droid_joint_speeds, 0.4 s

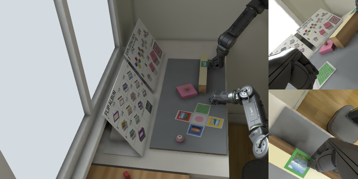R joints 84 70 -120 115 53 -52 -113, 455 -344 835, 80 -10 -60, -59 6 -80, 0, tips 12 36 105, 14 45 105, 6 37 54, -8 33 50, -18 33 45. L joints 23 22 -76 114 -27 -69 68, 412 -44 826, 39 -12 -91, -87 28 -41, 0, tips 17 -37 67, 15 -41 105, 5 -37 63, -9 -34 55, -19 -32 50. Torso joints 743. Base. Camera 391 1156 1901, 26 -73 -63, -96 -25 -10

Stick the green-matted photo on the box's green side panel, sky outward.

[0.16, -0.24, 0.07, -0.37, 0.90, -0.49, -0.58, 1.00, 0.000, 0.000, 0.000, 0.000, 0.000, 0.000, 0.000, 0.000, 0.000, 0.000, 0.000, 0.000, 0.000, 0.000, 0.000, 0.00, 0.00, 0.00, 0.00, 0.00, 0.00, 0.00, 1.00, 0.000, 0.000, 0.000, 0.000, 0.000, 0.000, 0.000, 0.000, 0.000, 0.000, 0.000, 0.000, 0.000, 0.000, 0.000, 0.000, 0.000, 0.000, 0.000]
